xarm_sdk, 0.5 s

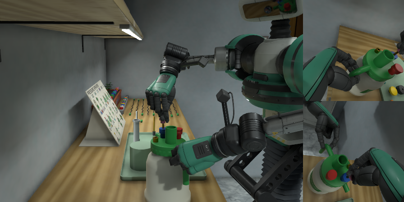R 441 70 255, 0 0 -100, 63 78 0, 0, tips 15 61 115, 23 46 123, 4 32 113, -10 43 56, -22 42 51. L 412 193 180, -6 -81 -58, -99 -4 17, 11, tips 15 -35 124, 23 -61 125, 5 -61 125, -10 -43 56, -22 -42 50. Base. Camera 622 859 474, -17 -96 -20, -98 17 1
right.set_servo_cartesian([440.9, 70.0, 254.8, -179.8, 0.0, 141.1])
right.set_gripper_position(0)
right.move_thumb(15.3, 60.8, 115.1)
right.move_index(23.0, 45.8, 123.1)
right.move_middle(4.3, 32.1, 112.8)
right.move_ring(-9.9, 42.5, 56.1)
right.move_little(-21.7, 41.6, 51.4)
left.set_servo_cartesian([411.6, 193.4, 179.9, 164.0, -53.0, -74.8])
left.set_gripper_position(98)
left.move_thumb(15.0, -34.8, 123.7)
left.move_index(23.0, -61.0, 125.0)
left.move_middle(5.2, -60.9, 125.0)
left.move_ring(-10.1, -42.8, 55.9)
left.move_little(-21.9, -42.2, 50.5)
base.move(0.0, 0.0, 0.0)

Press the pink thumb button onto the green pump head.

right.set_servo_cartesian([445.1, 67.6, 269.3, -179.6, 0.0, 140.9])
right.move_thumb(24.4, 91.3, 86.4)
right.move_index(15.1, 21.7, 107.3)
right.move_middle(3.3, 26.2, 108.7)
right.move_ring(-10.0, 42.6, 56.0)
right.move_little(-20.9, 40.7, 52.0)
left.set_servo_cartesian([412.2, 193.9, 179.5, 163.6, -53.0, -74.5])
left.set_gripper_position(0)
left.move_thumb(19.2, -64.8, 109.8)
left.move_index(21.3, -44.2, 118.3)
left.move_middle(5.0, -45.0, 117.7)
left.move_ring(-10.5, -42.3, 56.5)
left.move_little(-21.6, -42.2, 50.4)
base.move(0.0, 0.1, 0.0)
